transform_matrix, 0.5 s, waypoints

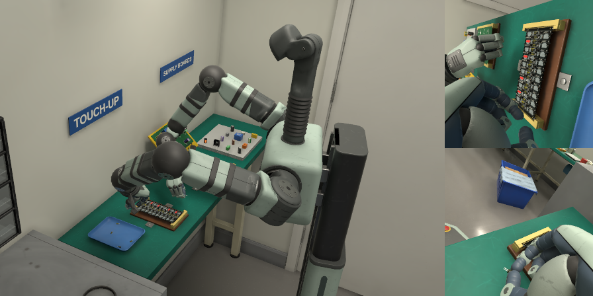R 390 -121 40, -37 -7 -93, -18 98 0, 0, tips 14 32 90, 16 44 92, 6 37 58, -8 35 51. L 521 31 77, 37 -15 -92, 52 85 7, 4, tips 14 -27 91, 15 -51 92, 5 -37 62, -8 -34 55. Base. Camera 89 1257 1049, 11 -86 -49, -98 -18 8
right matrix: -0.913 -0.176 -0.368 0.390 -0.162 0.984 -0.070 -0.121 0.375 -0.005 -0.927 0.040; gripper: 0.000; thumb: 0.014 0.032 0.090; index: 0.016 0.044 0.092; middle: 0.006 0.037 0.058; ring: -0.008 0.035 0.051
left matrix: -0.770 0.520 0.370 0.521 0.503 0.851 -0.150 0.031 -0.393 0.071 -0.917 0.077; gripper: 0.004; thumb: 0.014 -0.027 0.091; index: 0.015 -0.051 0.092; middle: 0.005 -0.037 0.062; ring: -0.008 -0.034 0.055
base: 0.000 0.000 0.000

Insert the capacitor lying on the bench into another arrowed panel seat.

right matrix: -0.847 -0.528 0.054 0.403 -0.528 0.849 0.028 -0.091 -0.061 -0.005 -0.998 0.059; thumb: 0.015 0.034 0.089; index: 0.016 0.040 0.090; middle: 0.006 0.037 0.057; ring: -0.008 0.035 0.050
left matrix: -0.770 0.520 0.370 0.521 0.502 0.851 -0.150 0.031 -0.393 0.071 -0.917 0.077; middle: 0.005 -0.037 0.063
